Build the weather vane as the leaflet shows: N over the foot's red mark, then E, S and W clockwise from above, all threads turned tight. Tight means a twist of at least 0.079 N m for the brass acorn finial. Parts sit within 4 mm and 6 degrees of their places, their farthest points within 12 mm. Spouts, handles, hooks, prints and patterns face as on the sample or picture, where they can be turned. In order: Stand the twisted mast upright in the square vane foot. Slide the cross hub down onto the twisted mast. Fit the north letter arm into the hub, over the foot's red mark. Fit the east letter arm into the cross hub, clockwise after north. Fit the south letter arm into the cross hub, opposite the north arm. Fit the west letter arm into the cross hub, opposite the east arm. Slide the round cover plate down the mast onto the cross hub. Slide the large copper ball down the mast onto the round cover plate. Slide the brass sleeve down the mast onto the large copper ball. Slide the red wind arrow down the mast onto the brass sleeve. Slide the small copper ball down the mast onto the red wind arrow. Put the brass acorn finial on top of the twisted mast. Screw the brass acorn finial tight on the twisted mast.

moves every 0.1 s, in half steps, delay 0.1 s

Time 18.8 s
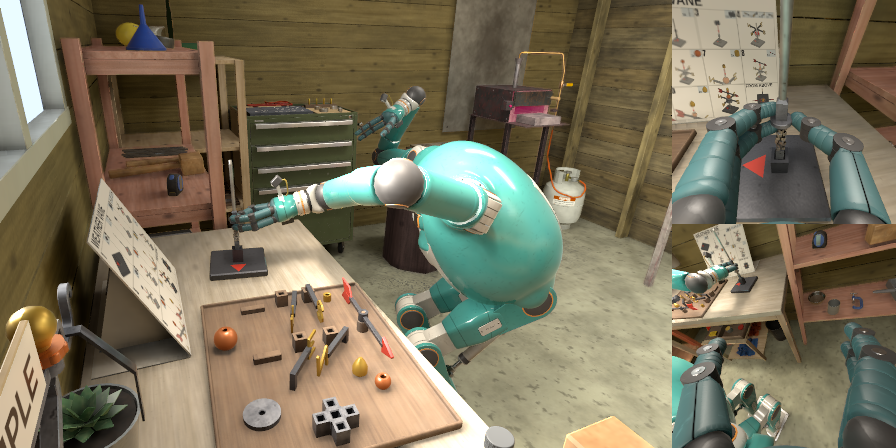C522 R534575637430550449452520585126t500425646i512574647m488574647e553610699 L444604503404523482482502598012t500515645i512487646m488487646e531563452

L500502502
L500506502
L500512502500502498500
L500516502
L500520502
R498502500 L500524500500504496500
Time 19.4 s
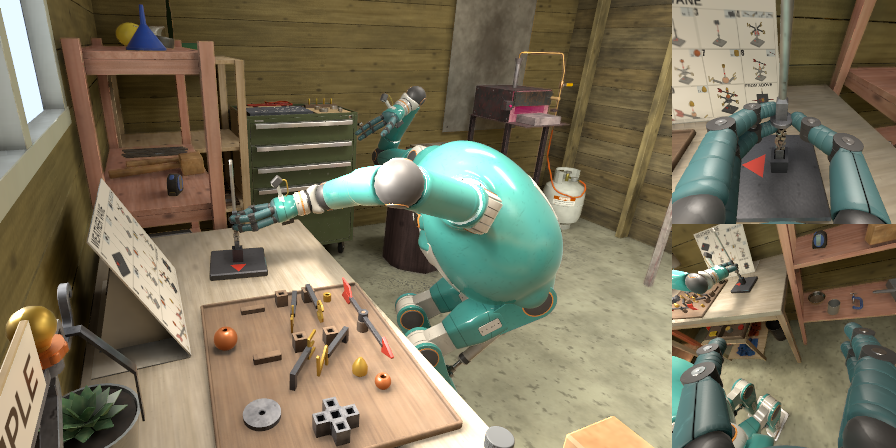C522 R534575637430550449452520585126t500425646i512574647m488574647e553610699 L444604503404522482482502598012t500515645i512487646m488487646e531564452

L500530500
L500534500
L500538500
L502542500501502492500
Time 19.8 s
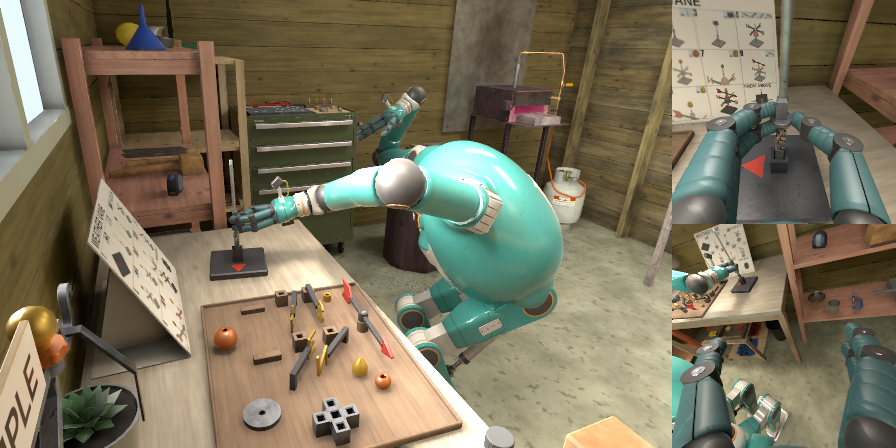C522 R534575637430550449452520585126t500425646i512574647m488574647e553610699 L444605503404521483483501599012t500515645i512487646m488486646e531564451

L502546500501504490500
L500550500
L500556500
L500558498
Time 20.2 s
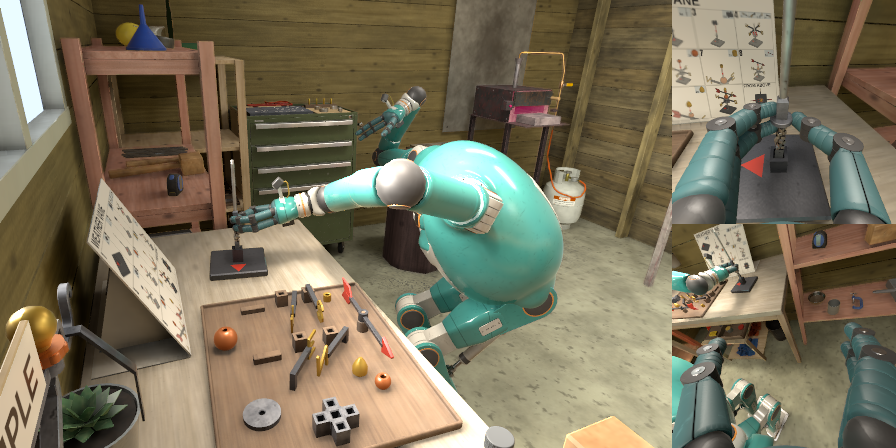C522 R534575637430550449452520585126t500425646i512574647m488574647e553610699 L444605503404521484484501599012t500515645i512487646m488486645e531564451

L500558498501504488500
L500556500
L502556500
L502554502
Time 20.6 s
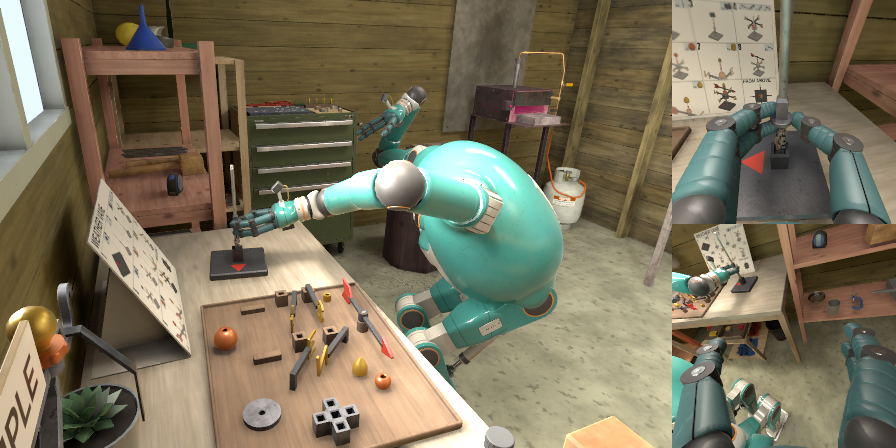C522 R534575637430550449452520585126t500425646i512574647m488574647e553610699 L444608503404522484484501599012t500515645i512486646m488487645e531565451

L502552502501504490500
L502554502
L496504498500500500500
hold
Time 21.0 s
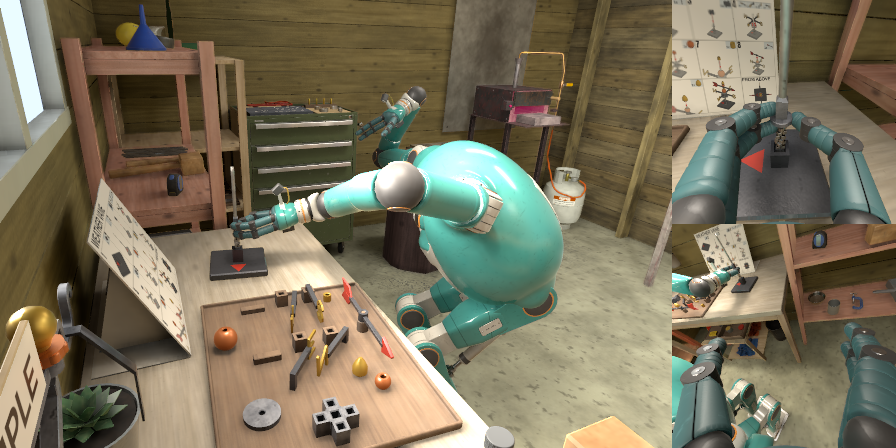C522 R534575637430550449452520585126t500425646i512574647m488574647e553611699 L444608503404522485484501599012t500515645i512486646m488487645e531565451

L496506500
hold
hold
hold
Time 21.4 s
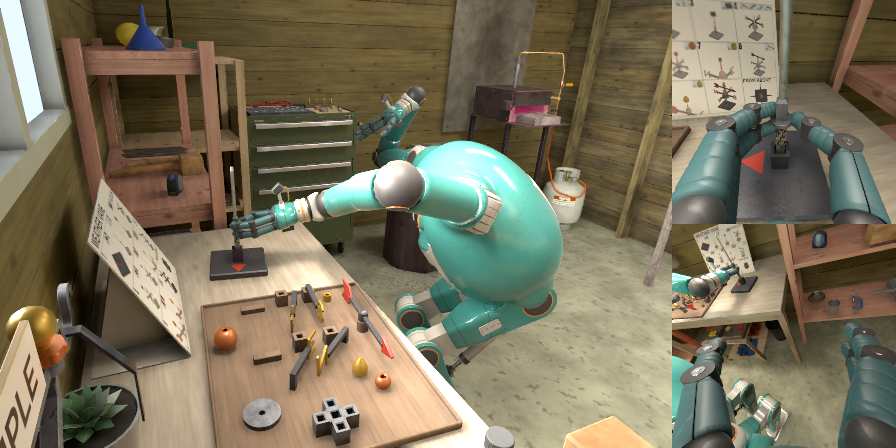C522 R534575637430550449452520585126t500425646i512574647m488574647e553610699 L444608503404522484484501599012t500515645i512487646m488487645e531565451

L498500500500500500500
hold
hold
hold
L500500500500500500500
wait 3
Lt500472485i500521491m500521491
Lt500488495i500509497m500509497
Lt500501500i500499500m500499500
Lt500502500i500498500m500498500
Lt500503500i500497500m500497500
Lt500503500i500497500m500497500
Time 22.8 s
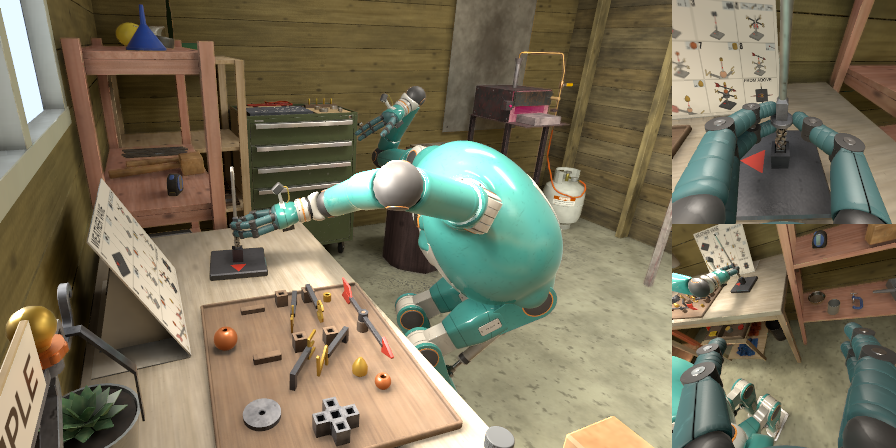C522 R534575637430550449452520585126t500425646i512574647m488574647e553610699 L444608503404522484483501599016t500518646i512484646m488484646e531565451

Lt500508500i500491500m500491500
hold
Lm500493501
hold
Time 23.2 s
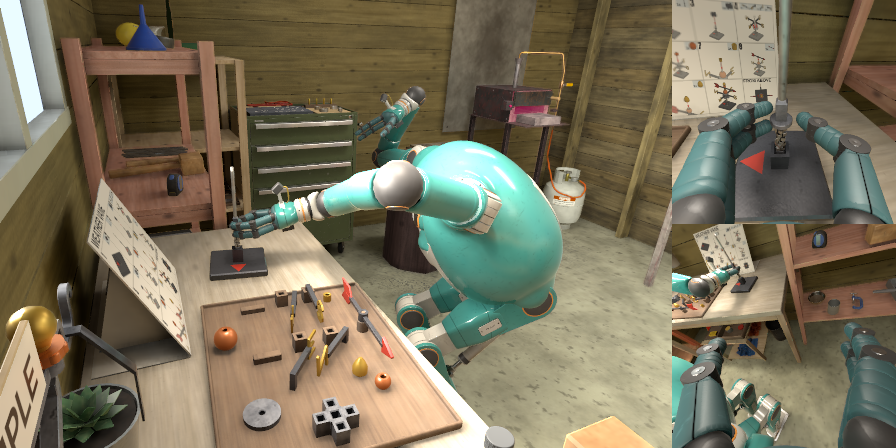C522 R534576637430550449452520585126t500425646i512574647m488574647e553610699 L444608503404522484483501599031t500525646i512477646m488477646e531565451

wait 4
L500502500
L498502500500502498500
hold
L500500500
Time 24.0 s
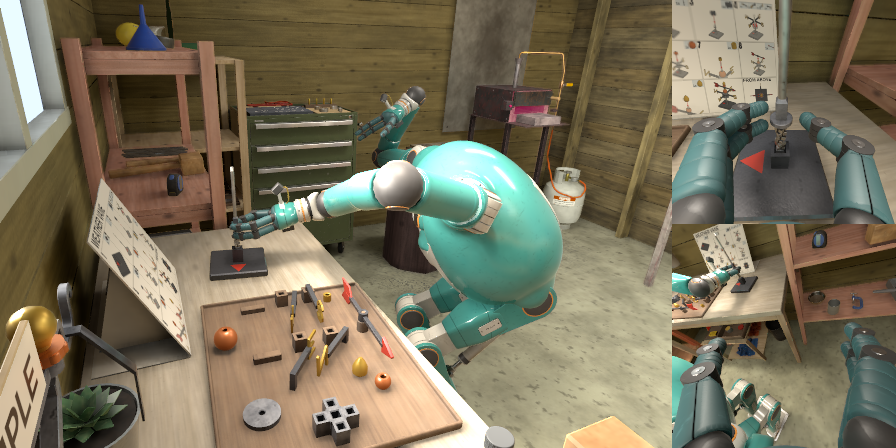C522 R534576637430550449452520585126t500425646i512574647m488574647e553610699 L444608503404522484484501599034t500526646i512475646m488475647e531565451

hold
Lt500502500i500497500m500498500
L514500502t500511500i500489500m500489500
L531498505t500511500i500489500m500489500
L548492497502498498500i500491500
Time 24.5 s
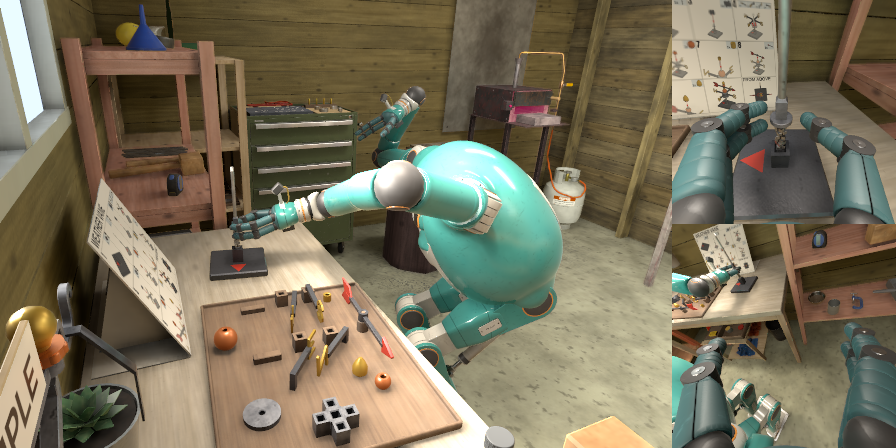C522 R534576637430550449452520585126t500425646i512574647m488574647e553610699 L446608503404523485484501599044t500531646i512470646m488470647e532564450

L562484481504496496500
L562484445507492489500
L552490408512486485500t500501500
L548496386516482480500
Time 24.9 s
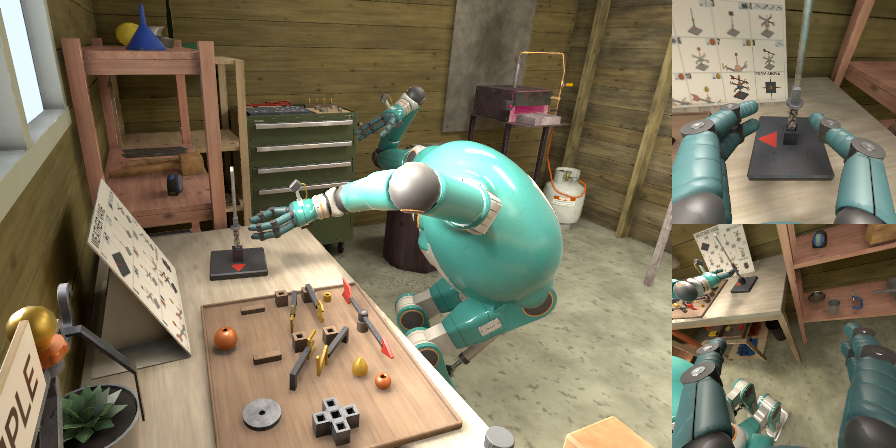C522 R534576637430550449452520585126t500425646i512574647m488574647e553610699 L459606495406529481480498598056t500537646i512464646m488464647e545565439

L546500382516482480500
L544502385514480480500
L544502383512480481500
L542504383512478483500e587548468
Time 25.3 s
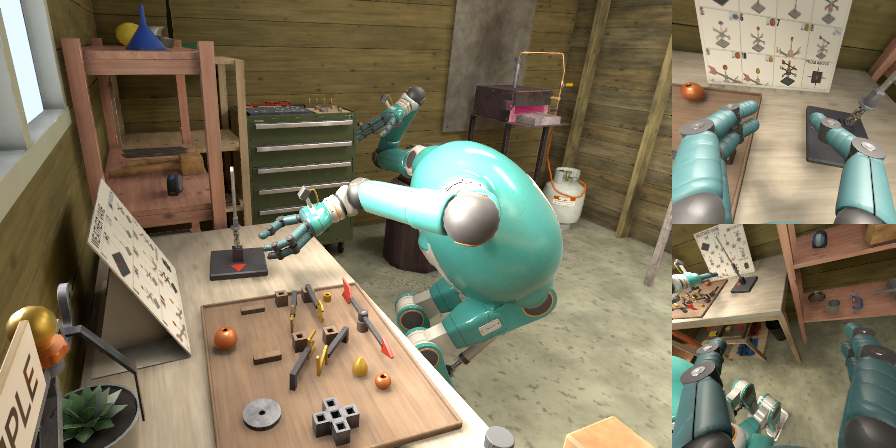C522 R534576637430550449452520585126t500425646i512574647m488574647e553610699 L469606470415544473465491593057t500537646i512464646m488464647e567577426

L544506383510476483500
L544506383510476483500
L542504383510476485500
L542506383508476485500
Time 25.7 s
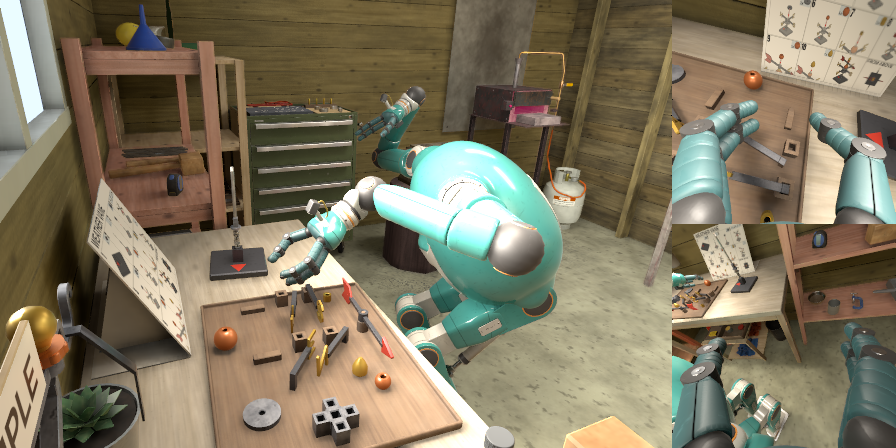C522 R534576637430550449452520585126t500425646i512574647m488574647e553610699 L478607444427557464449489585057t500537646i512464646m488464647e583586422

L540508385507474487500e540514500
L540510383505472487500
L542510383505474487500
L542510385505474487500
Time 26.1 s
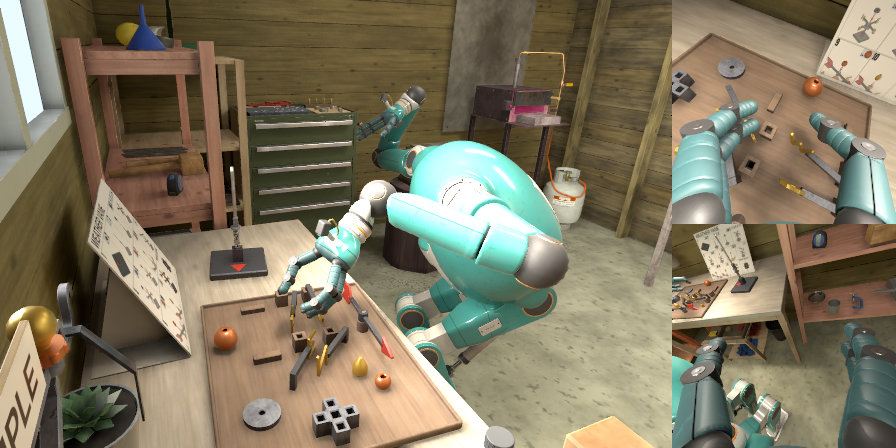C522 R534576637430550449452520585126t500425646i512574647m488574647e553610699 L487609418441566454432491573057t500538646i512464646m488464647e592590422

L540512385503472488500
L538514385501472488500
L538516387499472490500
L536516402499476492500e500492500
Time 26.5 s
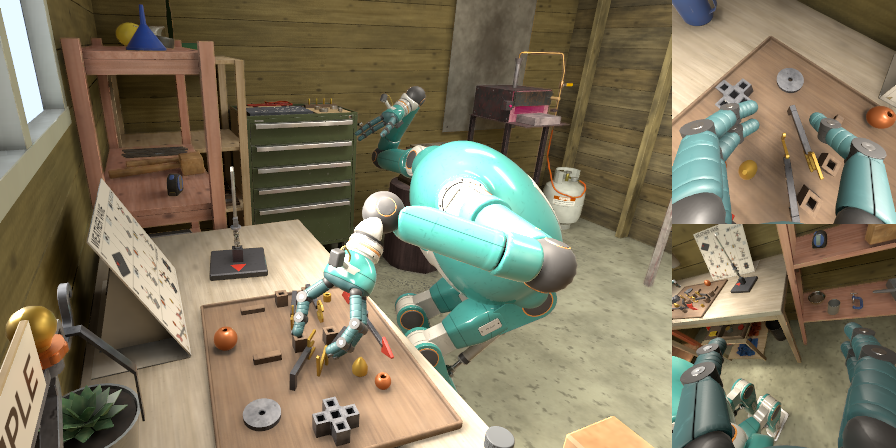C522 R534576637430550449452520585126t500425646i512574647m488574647e553610699 L496612392457572445418496558057t500538646i512464646m488464647e593590422

L529518416497480494500e498490500
L520520442498484496500
L511522469498490498500
L504514485
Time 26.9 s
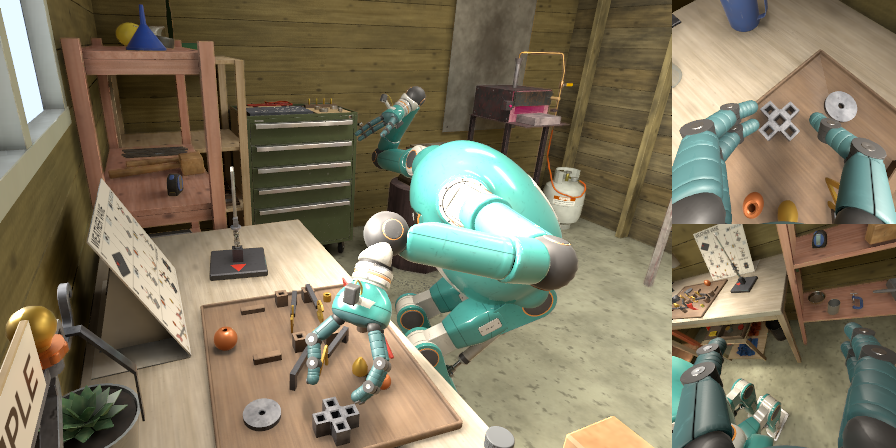C522 R534576637430550449452520585126t500425646i512574647m488574647e553610699 L502616376468573440411499546057t500538646i512464646m488464647e593589422

hold
hold
L498500502
hold
hold
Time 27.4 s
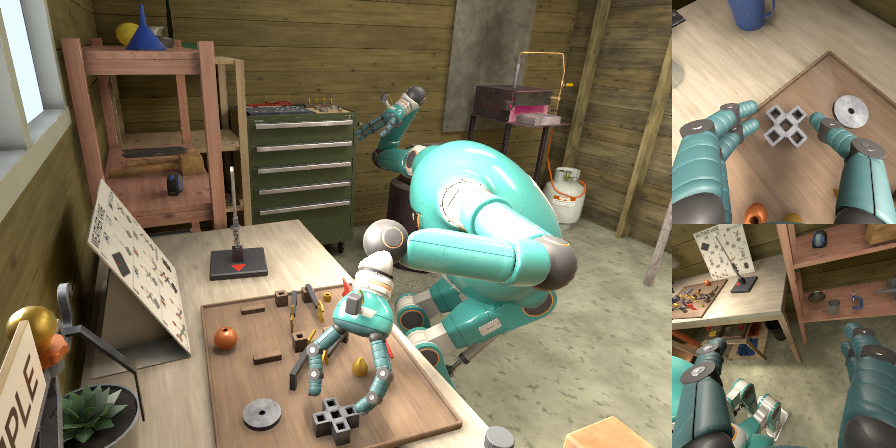C522 R534576637430550449452520585126t500425646i512574647m488574647e553610699 L503618375469573439411500545057t500538646i512464646m488464647e593589422

L500510500500500498500
L498520500
L498530500
L498536502
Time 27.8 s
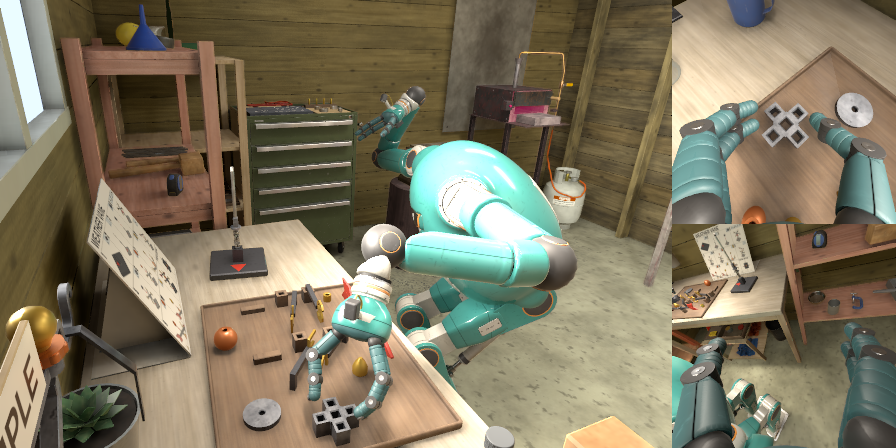C522 R534576637430550449452520585126t500425646i512574647m488574647e553610699 L502622375470573439411501545057t500538646i512464646m488464647e593590422

L500532500
L500522500
L500510500502502500500
L500502500
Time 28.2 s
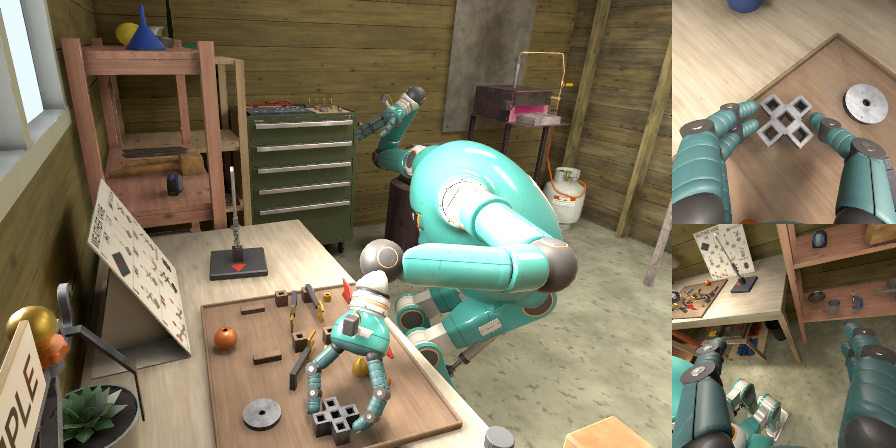C522 R534576637430550449452520585126t500425646i512574647m488574647e553610699 L502627375469573439411500546057t500538646i512464646m488464647e594590422

L502500500500500500500
Lt500496500i500504500m500504500
Lt500495500i500505500m500505500
Lt500495500m500505500
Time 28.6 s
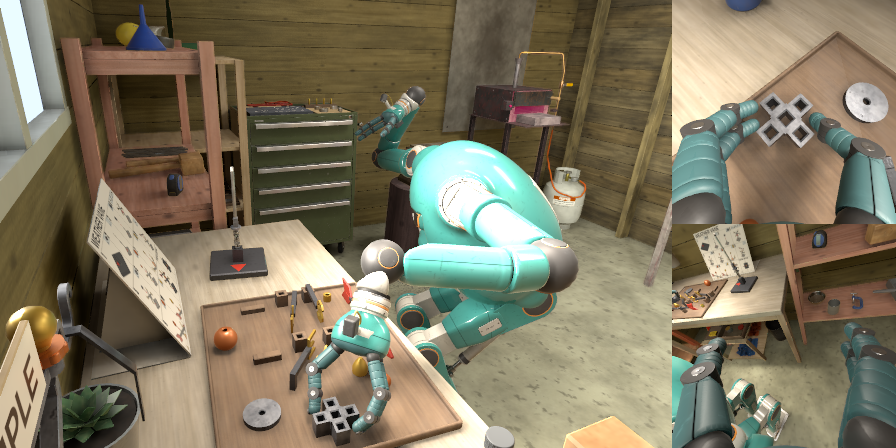C522 R534576637430550449452520585126t500425646i512574647m488574647e553610699 L502627375469573439411500546052t500535646i512466646m488466647e594591422

Lt500495500i500505500m500505500
Lt500495500i500505500m500505500
Lt500495500i500505500m500505500
Lt500495500i500501500m500505500
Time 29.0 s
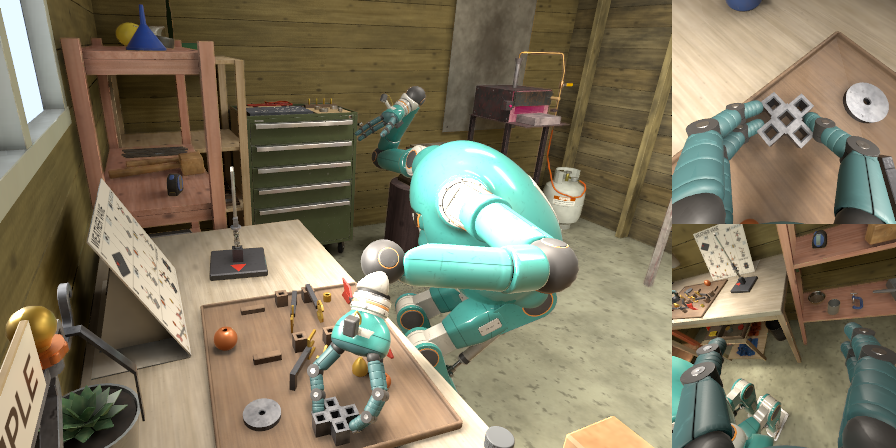C522 R534576637430550449452520585126t500425646i512574647m488574647e553610699 L502627375469573439411500546042t500530646i512470647m488471647e594591422

Lt500496499i500503499m500503499
Lt500488497i500509498m500508498
Lt500481494i500515497m500514496
Lt500480493i500515496m500515495
Lt500480493i500516496m500517495
hold
Lt500481494
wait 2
R502492500e498492498 L500492500e500496500
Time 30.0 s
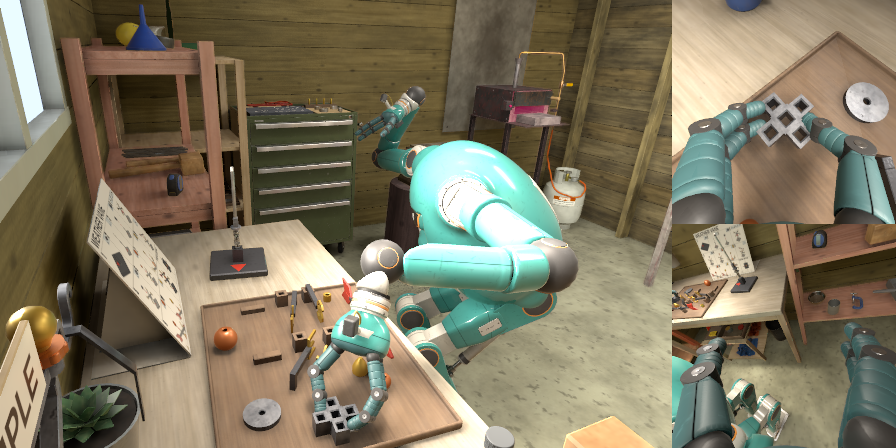C522 R534576637430550449452520585126t500425646i512574647m488574647e553610699 L502627375469573439411501546038t500527645i512472646m488473646e594591422

R502478500e498478498 L500478500e500490500
R502464500e498466496 L500462500500500502500e500480500
R502454502500500502500e500456498 L500448502e500470498
R502446502e502448500 L500438502e498466498
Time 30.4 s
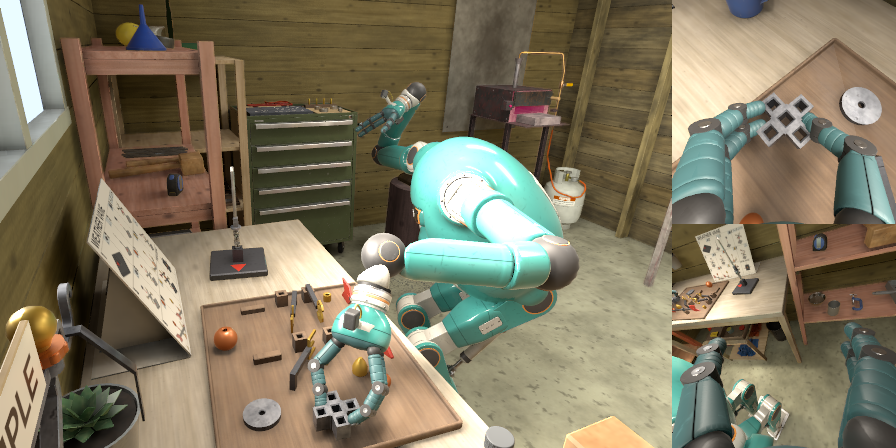C522 R534569637430550449452520585126t500425646i512574647m488574647e553603698 L502621375469573439411500546038t500527645i512472646m488473646e594586422

R500452500e502452500 L500448502e498466498
R498460500e500460498 L498458500e498468500
R500468500e500470498 L500466500e500470500
R500466500e502468498 L500464502e500470500
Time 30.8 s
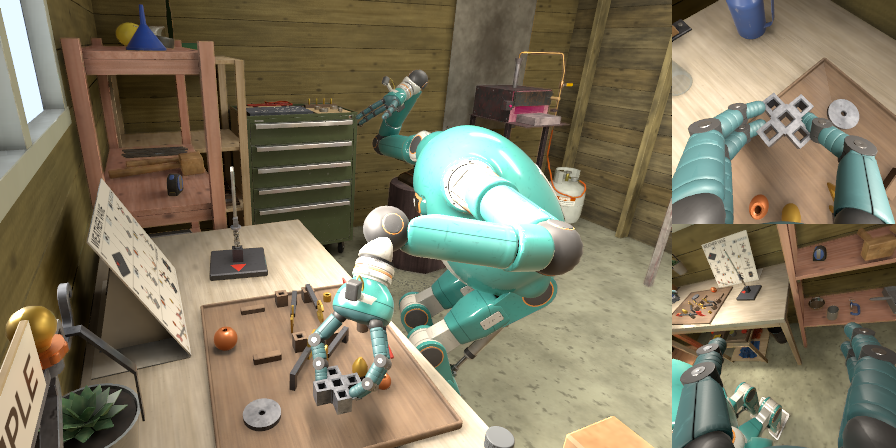C522 R534559637430550449452520585126t500425646i512574647m488574647e553594698 L502610375469573439411500546038t500527645i512472646m488473646e593579422

R500460500e502462498 L500458502e500466500
R500458502e500460498 L498456500e498462500
R500464502e500466498 L500462500e500466500
R500466500e502466498 L500462500e500468500
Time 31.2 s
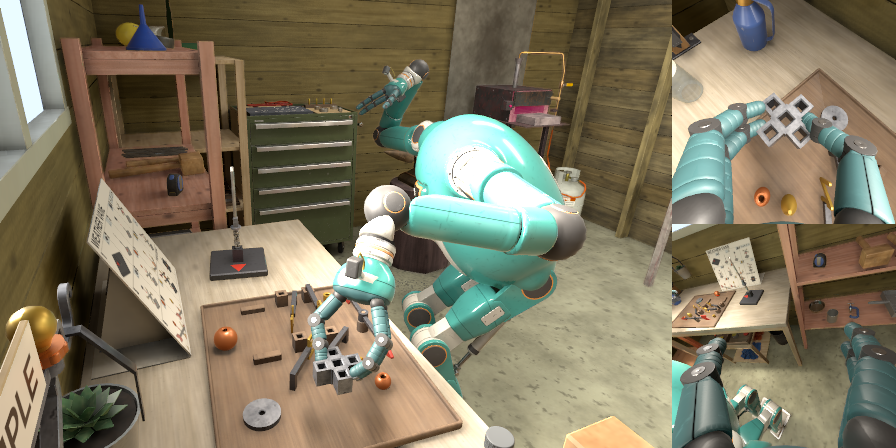C522 R534551637430550449452520585126t500425646i512574647m488574647e553585698 L502602375469573439411500546038t500527645i512472646m488473646e593572422

R500464500e502466498 L500462502e500468500
R498472500e499472494 L500470502e500466500
R498486500500500498500e497486494 Le500476500
R498496500
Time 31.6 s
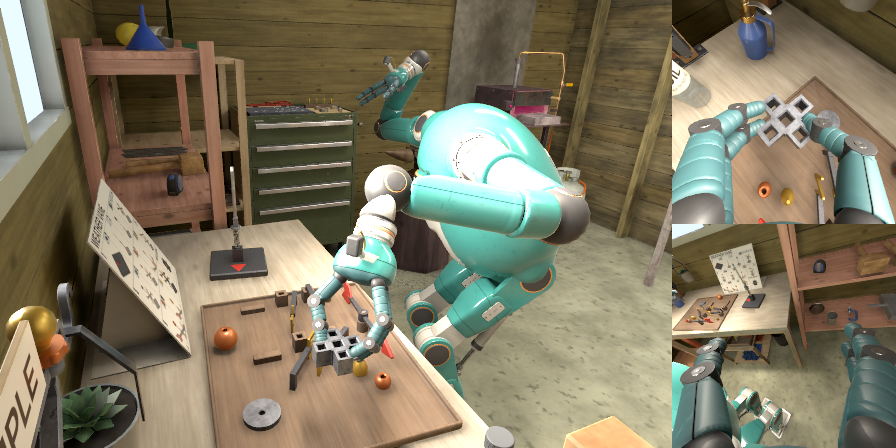C522 R534544637430550449452520585126t500425646i512574647m488574647e553580697 L502595375469573439411500546038t500527645i512472646m488473646e593565422

hold
hold
hold
hold
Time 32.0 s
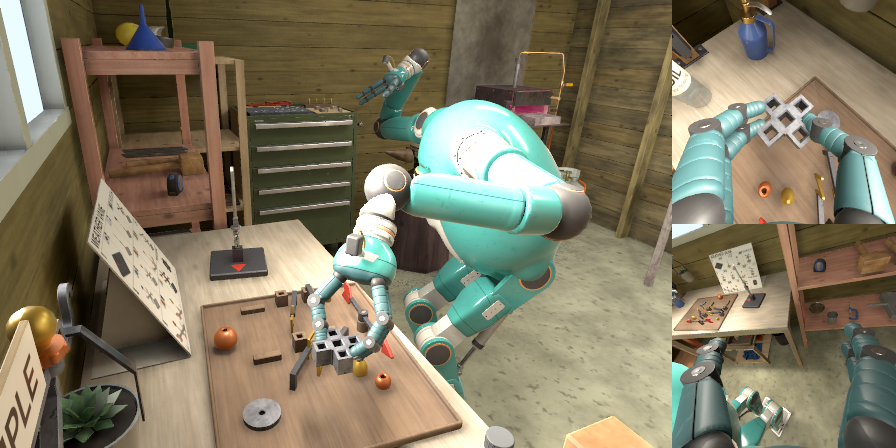C522 R534544637430550449452520585126t500425646i512574647m488574647e553580697 L502595375469573439411500546038t500527645i512472646m488473646e593565422

B501502496
R500500502 B503506483
B505512465
B507517450
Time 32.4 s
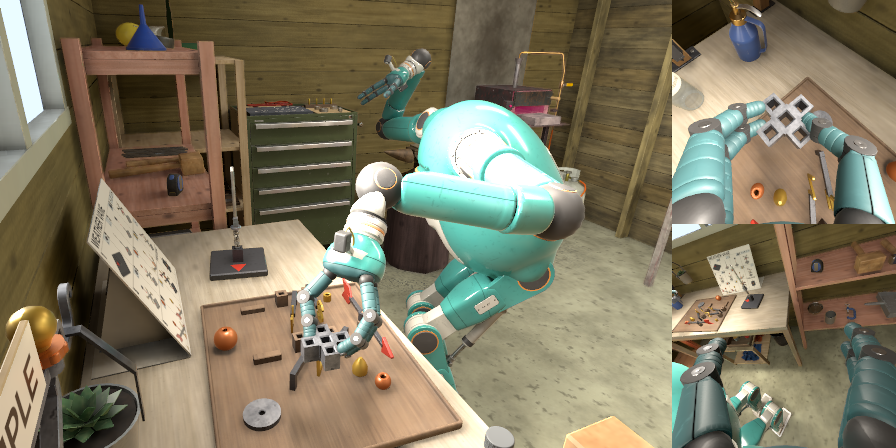C522 R536544639428550452456520588126t500425646i512574647m488574647e559580697 L492595378466573441414500550038t500527645i512472646m488473646e585565420

B509521441
B510522437
B510520440
B509517449
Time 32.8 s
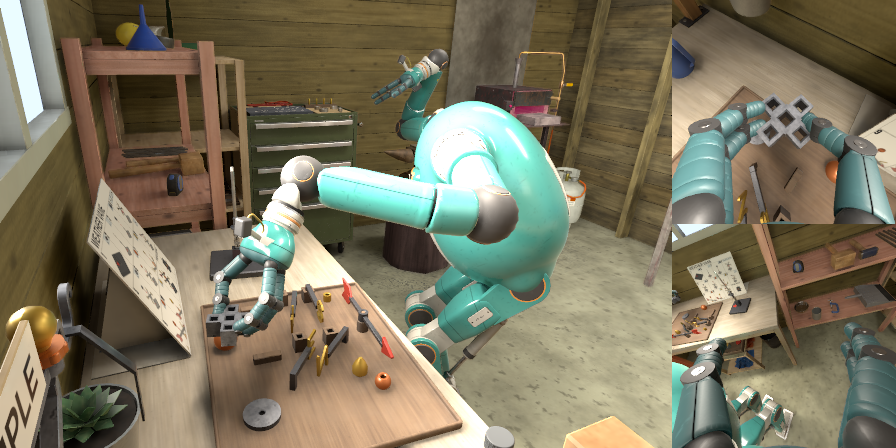C522 R547544640420550467473520594126t500425646i512574647m488574647e580580694 L455596393456573448424500565038t500527645i512472646m488473646e554565417

B506513463
L502496502500500500500 B503507481
hold
hold
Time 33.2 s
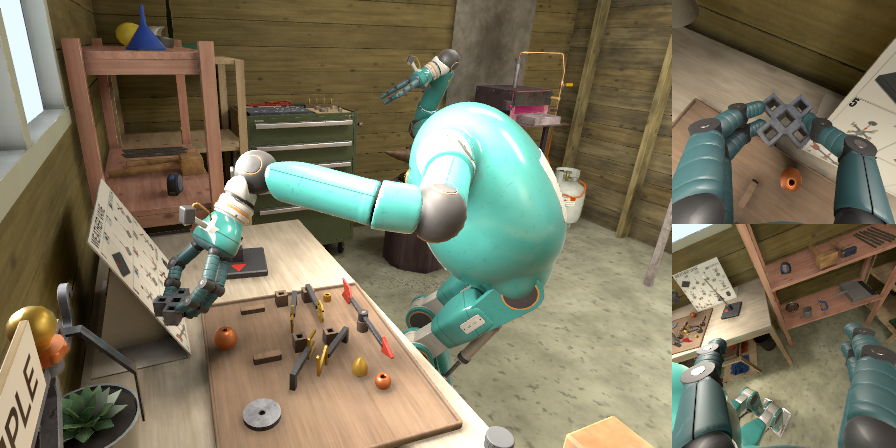C522 R551544641418550473480520596126t500425646i512574647m488574647e588580692 L441596401452573451429500570038t500527645i512472646m488473646e542565418

hold
hold
hold
hold
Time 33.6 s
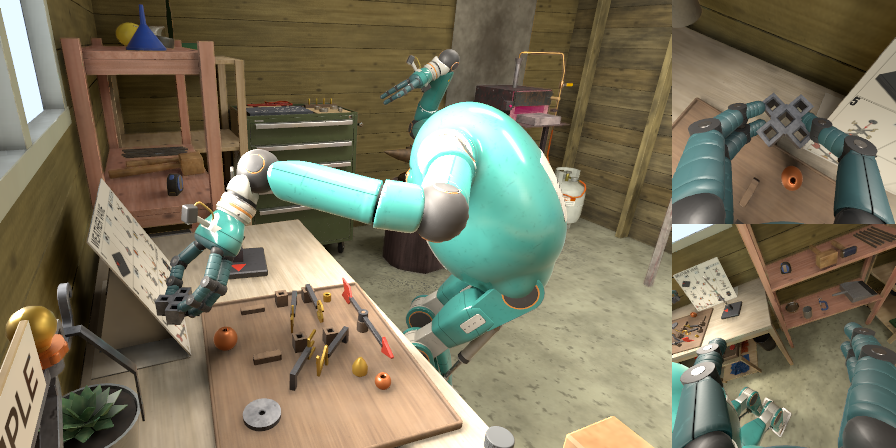C522 R551544641418550472480520596126t500425646i512574647m488574647e587580692 L442595401452573451429500570038t500527645i512472646m488473646e543565418

L500494502
L501480506500502500500
L500464514500506498500
L498452536501512494500
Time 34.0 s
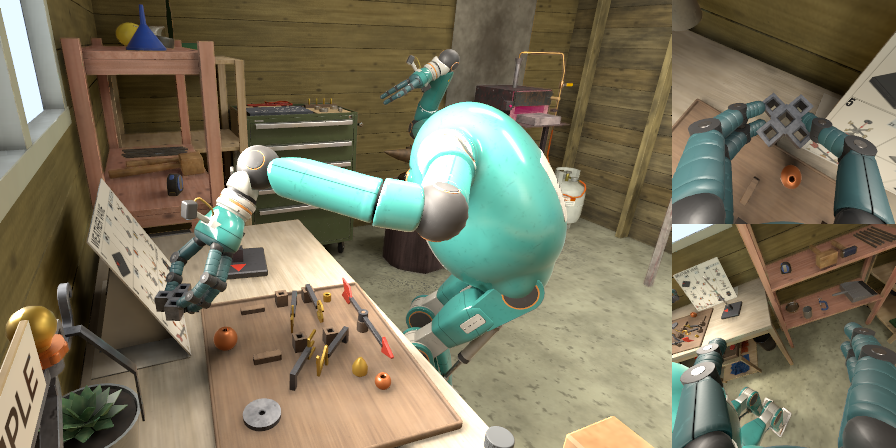C522 R551544641418550472480520596126t500425646i512574647m488574647e588580692 L442592402452574452430501572038t500527645i512472646m488473646e542564418

L495444561503520492500
L493444585503530488500
L492448597505536487500
L493454605505540489500
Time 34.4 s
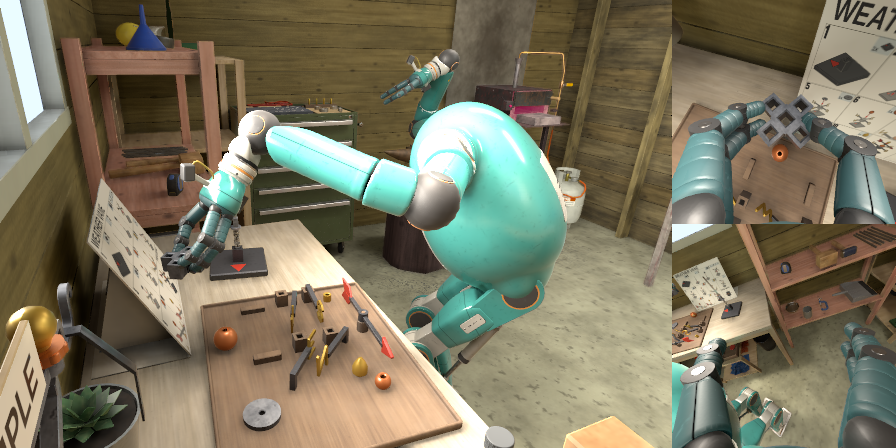C522 R551544641418550472480520596126t500425646i512574647m488574647e588580692 L440581419449579464447504585038t500527645i512472646m488473646e537559420

L492458608505542489500
L491462606505542491500
L492462608506542495500
L491466606504542498500
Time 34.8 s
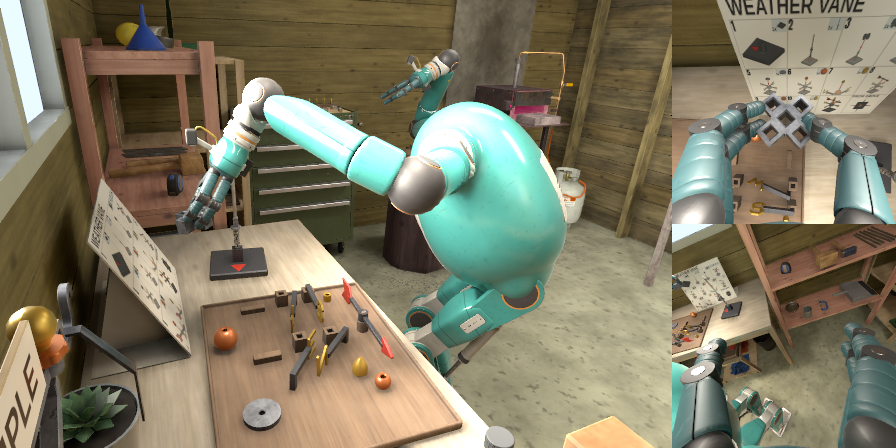C522 R551544641418550472480520596126t500425646i512574647m488574647e588580692 L438573443446583484476504597038t500527645i512472646m488473646e532554422

L491468606504544498500
L492470608504544502500
L492472608504544504500
L493472607505544506500
